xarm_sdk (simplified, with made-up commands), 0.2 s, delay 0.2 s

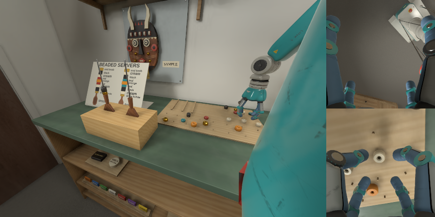R 136 -665 856, -1 1 -100, -76 65 1, 49, tips 0 -31 123, 31 0 123, 0 31 123, -32 0 123. L 454 161 1274, 0 0 -100, 0 -100 0, 126, tips 0 73 123, 73 0 123, 0 -73 123, -73 0 123. Base. Head -49 26. Camera 137 -69 1101, 59 -68 -44, -75 -66 0
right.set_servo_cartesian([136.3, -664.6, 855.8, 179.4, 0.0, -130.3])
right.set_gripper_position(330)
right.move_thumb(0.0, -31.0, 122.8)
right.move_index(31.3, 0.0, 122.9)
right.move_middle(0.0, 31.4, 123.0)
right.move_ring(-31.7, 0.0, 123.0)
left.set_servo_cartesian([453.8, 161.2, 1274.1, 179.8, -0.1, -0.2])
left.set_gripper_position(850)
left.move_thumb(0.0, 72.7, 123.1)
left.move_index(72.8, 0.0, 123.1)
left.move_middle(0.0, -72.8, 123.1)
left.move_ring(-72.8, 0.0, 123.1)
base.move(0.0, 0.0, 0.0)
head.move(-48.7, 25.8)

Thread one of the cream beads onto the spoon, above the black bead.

right.set_servo_cartesian([138.4, -664.5, 827.6, 179.4, 0.0, -130.3])
right.set_gripper_position(240)
right.move_thumb(0.0, -24.6, 122.8)
right.move_index(24.6, 0.0, 122.9)
right.move_middle(0.0, 23.6, 123.0)
right.move_ring(-23.9, 0.0, 123.0)
left.set_servo_cartesian([454.3, 160.9, 1273.8, 179.9, -0.1, -0.2])
base.move(-0.1, 0.0, 0.0)
